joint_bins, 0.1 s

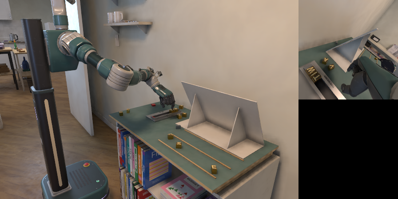R joints 29 66 -47 109 23 -92 113, 487 -403 145, 15 -4 -99, 29 -95 8, 27, tips 15 18 124, 15 76 125, 6 44 74, -10 40 66, -21 40 59. Torso joints 653. Base. Camera -258 -1248 569, 56 77 -32, 81 -59 -1

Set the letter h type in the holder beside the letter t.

128 128 128 128 128 128 128 73 128 128 128 128 128 128 128 128 128 128 128 128 128 128 128 128 123 116 128
